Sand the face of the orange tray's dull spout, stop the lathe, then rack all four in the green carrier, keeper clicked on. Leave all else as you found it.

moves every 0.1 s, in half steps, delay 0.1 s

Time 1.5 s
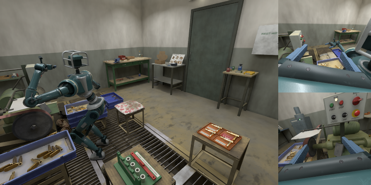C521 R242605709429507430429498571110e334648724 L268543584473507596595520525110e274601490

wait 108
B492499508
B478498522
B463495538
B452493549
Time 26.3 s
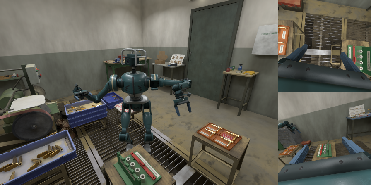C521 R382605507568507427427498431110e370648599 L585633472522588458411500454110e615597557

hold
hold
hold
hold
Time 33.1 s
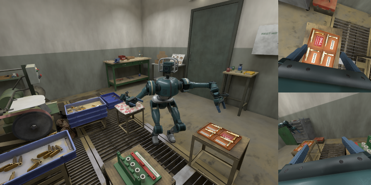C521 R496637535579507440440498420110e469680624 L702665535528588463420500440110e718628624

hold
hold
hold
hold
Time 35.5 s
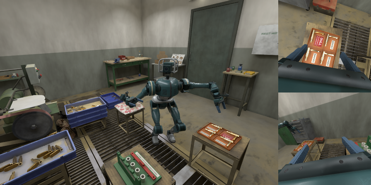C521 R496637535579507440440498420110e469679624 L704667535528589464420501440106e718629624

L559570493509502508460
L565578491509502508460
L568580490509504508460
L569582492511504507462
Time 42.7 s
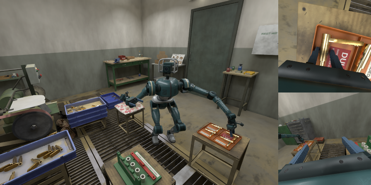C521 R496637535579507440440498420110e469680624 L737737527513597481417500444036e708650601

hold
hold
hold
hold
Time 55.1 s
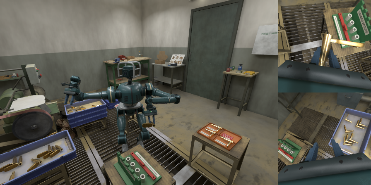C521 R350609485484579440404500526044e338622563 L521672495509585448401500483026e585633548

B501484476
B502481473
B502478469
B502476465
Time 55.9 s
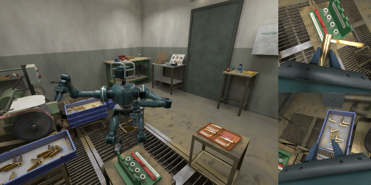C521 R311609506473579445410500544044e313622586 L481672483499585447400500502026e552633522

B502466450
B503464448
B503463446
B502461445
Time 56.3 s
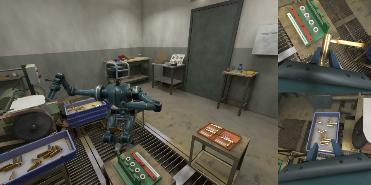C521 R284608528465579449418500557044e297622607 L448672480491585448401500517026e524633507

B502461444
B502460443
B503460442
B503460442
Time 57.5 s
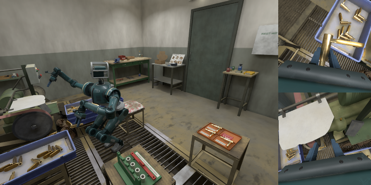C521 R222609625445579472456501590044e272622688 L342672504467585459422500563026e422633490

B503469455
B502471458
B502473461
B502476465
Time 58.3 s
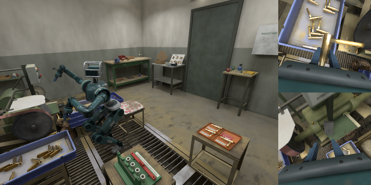C521 R211609675440579485477500597044e274622723 L301672530459585467438500578026e379633499

B501489485
B501493489
B501496493
hold
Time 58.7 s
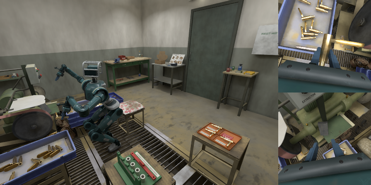C521 R211609685439579488481500598044e275622729 L294672536457585469441500581026e372633501

hold
hold
hold
hold
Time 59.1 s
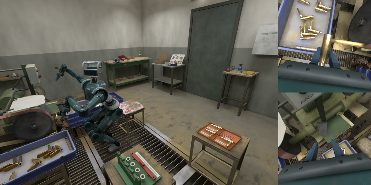C521 R211609685439579488481500598044e275622729 L294672536457585469441500581026e372633501

hold
hold
hold
hold
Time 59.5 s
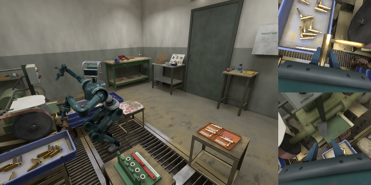C521 R211609685439579488481500598044e275622729 L294672536457585469441500581026e372633501

hold
hold
hold
hold
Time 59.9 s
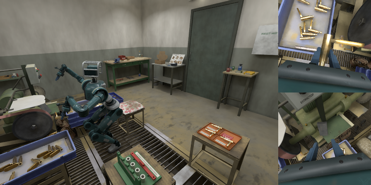C521 R211609685439579488481500598044e275622729 L294672536457585469441500581026e372633501

hold
hold
hold
hold
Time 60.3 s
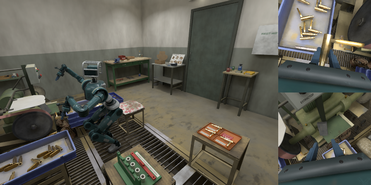C521 R211609685439579488481500598044e275622729 L294672536457585469441500581026e372633501

hold
hold
hold
hold
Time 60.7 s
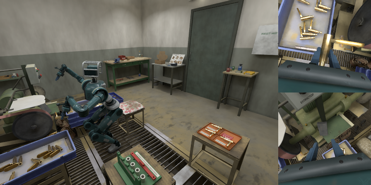C521 R211609685439579488481500598044e275622729 L294672536457585469441500581026e372633501

hold
hold
hold
hold
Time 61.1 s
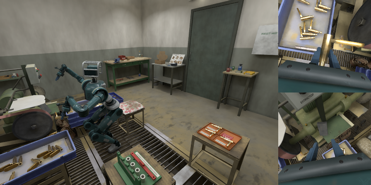C521 R211609685439579488481500598044e275622729 L294672536457585469441500581026e372633501

hold
L492510515500500500500
L482524529
L471540545501502497500
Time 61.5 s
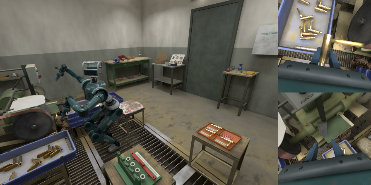C521 R211608685439579488481500598044e275622729 L293673538458585469441500581026e368635502

L465548554501502496500
L461554561501502496500
L461558566501504497500
L459560566503504497500
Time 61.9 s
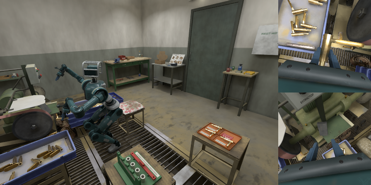C521 R211609685439579488481500598044e275622729 L285685550460587470442502582026e354642509

L457558567503502497500
L459558566501502497500
L459558566501502497500e444528554
L459560566503504497500e446526560
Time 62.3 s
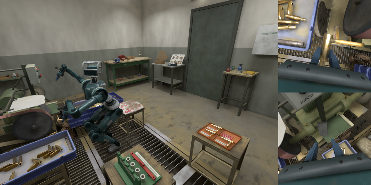C521 R211609685439579488481500598044e275622729 L277698564463588472444503583026e341649521

L456558565503504495500
L453554556
L451548542501502497500
L451532512
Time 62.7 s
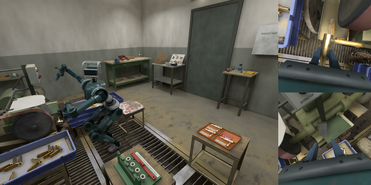C521 R211609685439579488481500598044e275622729 L267711577466590473445504584026e331655534

L456514487
L463504477
L472500480
L484498489
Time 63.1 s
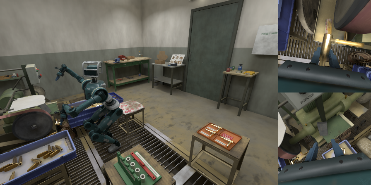C521 R211609685439579488481500598044e275622729 L258715575466591474446504584026e329655536

L494496496
hold
hold
hold
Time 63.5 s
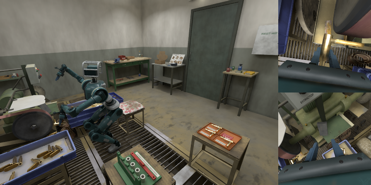C521 R211609685439579488481500598044e275622729 L257715574466590474446504584026e329655537

hold
hold
hold
hold
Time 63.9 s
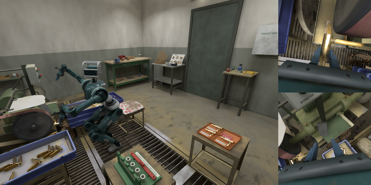C521 R211609685439579488481500598044e275622729 L257715574466590474446504584026e329655536

hold
hold
hold
hold
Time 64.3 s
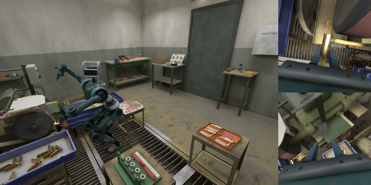C521 R211609685439579488481500598044e275622729 L257715574466590474446504584026e329655536

hold
hold
hold
hold
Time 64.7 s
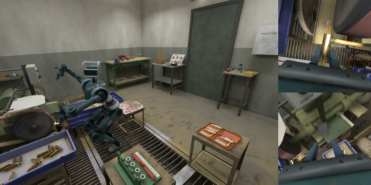C521 R211609685439579488481500598044e275622729 L257715574466590474446504584026e329655536

hold
hold
hold
hold
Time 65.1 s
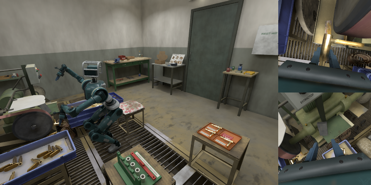C521 R211609685439579488481500598044e275622729 L257715574466590474446504584026e329655536

hold
hold
hold
hold
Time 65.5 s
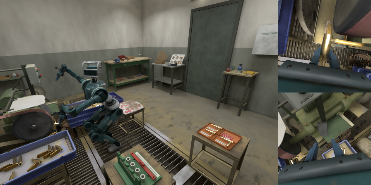C521 R211609685439579488481500598044e275622729 L257715574466590474446504584026e329655536

hold
hold
hold
hold
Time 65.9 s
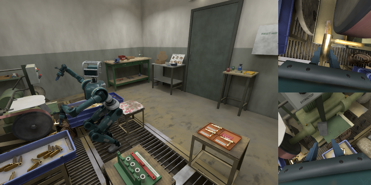C521 R211609685439579488481500598044e275622729 L257715574466590474446504584026e329655536

hold
hold
hold
hold
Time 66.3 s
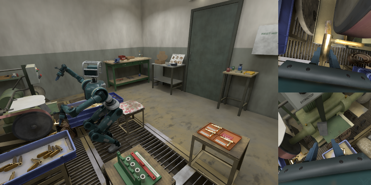C521 R211609685439579488481500598044e275622729 L257715574466590474446504584026e329655536

hold
hold
L497494499
L489488497496498501500
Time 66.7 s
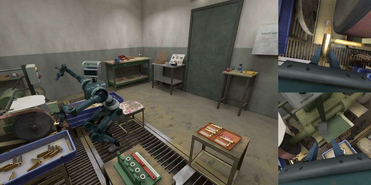C521 R211609685439579488481500598044e275622729 L257715574466590474446504584026e329654536

L482484497496498499500
L483482499495498497500
L484484497496498499500
L486486496496500501500
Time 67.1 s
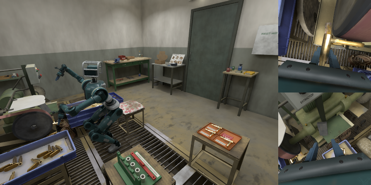C521 R211609685439579488481500598044e275622729 L253712574468590470445508583026e326652540

L488490496496500501500
L492492496499496503500
hold
L494490496
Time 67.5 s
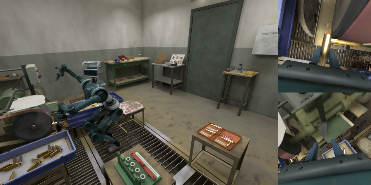C521 R211609685439579488481500598044e275622729 L252712574470590469446510583027e325652541

hold
hold
L496492495
hold
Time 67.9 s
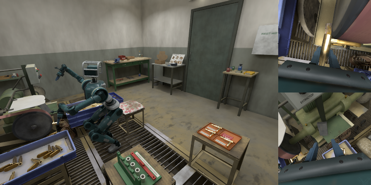C521 R211609685439579488481500598044e275622729 L252712574470590469446510583026e325652541

hold
hold
hold
hold
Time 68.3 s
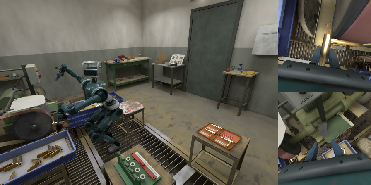C521 R211609685439579488481500598044e275622729 L253712574470590469446510583026e326652541

hold
hold
hold
hold
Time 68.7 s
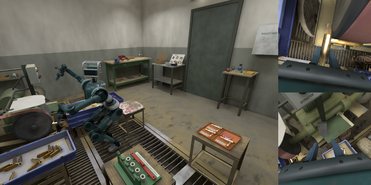C521 R211609685439579488481500598044e275622729 L253712574470590469446510583026e326652541

hold
hold
hold
hold
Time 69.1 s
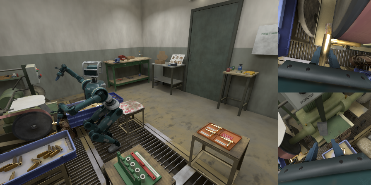C521 R211609685439579488481500598044e275622729 L253712574470590469446510583026e326652541

hold
hold
hold
hold
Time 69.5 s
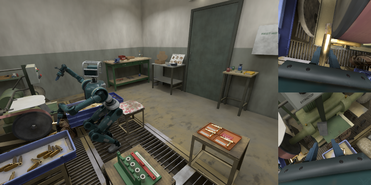C521 R211609685439579488481500598044e275622729 L253712574470590469446510583026e326652541

hold
L495490497500498506500
hold
L494490496503498508500
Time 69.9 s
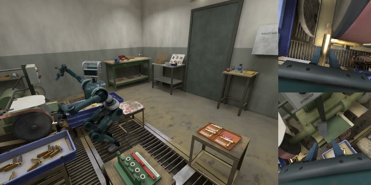C521 R211609685439579488481500598044e275622729 L252712574469590470446509583026e326652541

L496492495503498508500
L496492495503498508500
L494492496501498508500
L494490496503498508500
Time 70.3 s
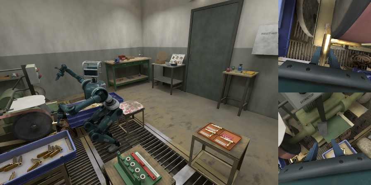C521 R211609685439579488481500598044e275622729 L252712574467590472446507584026e327652539

L496490495503496508500
L496490495501496510500
L494490496501496510500
L494492496503498508500
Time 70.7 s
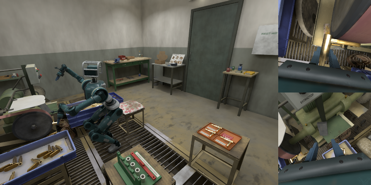C521 R211609685439579488481500598044e275622729 L252711574465590473446504584026e327653538

L494490496503498508500
L494490496503496509500
hold
L496490495501496508500
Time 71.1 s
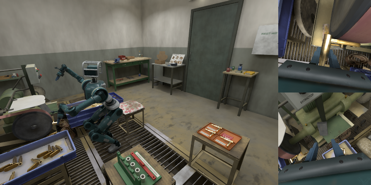C521 R211609685439579488481500598044e275622729 L252711574463590475446501584026e328653537

hold
hold
hold
L494492496
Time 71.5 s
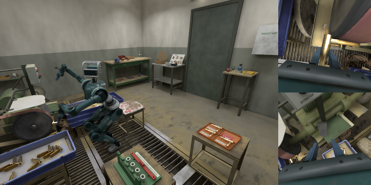C521 R211609685439579488481500598044e275622729 L252711574462589475446501584026e328653537

hold
hold
hold
hold
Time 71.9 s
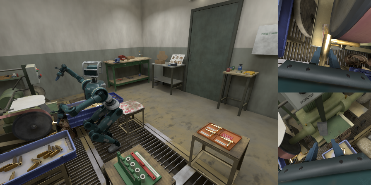C521 R211609685439579488481500598044e275622729 L252711574463589475446501584026e328653537

hold
hold
hold
hold
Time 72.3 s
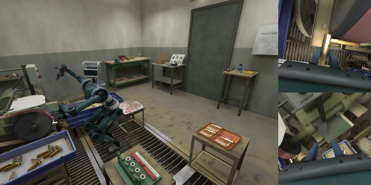C521 R211609685439579488481500598044e275622729 L252711574463589475446501584026e328653537

hold
hold
hold
hold
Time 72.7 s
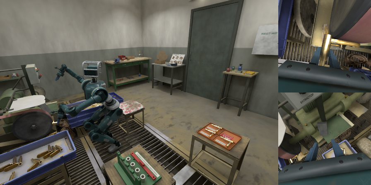C521 R211609685439579488481500598044e275622729 L252711574463589475446501584026e328653537

hold
hold
hold
hold
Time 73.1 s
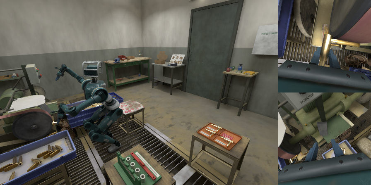C521 R211609685439579488481500598044e275622729 L252711574463589475446501584026e328653537

hold
hold
L494494496
L494496494502496506500
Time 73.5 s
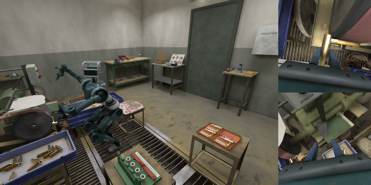C521 R211609685439579488481500598044e275622729 L252711574463589475446501584026e328653537

hold
L496496495501496508500
L494496496
L494496494
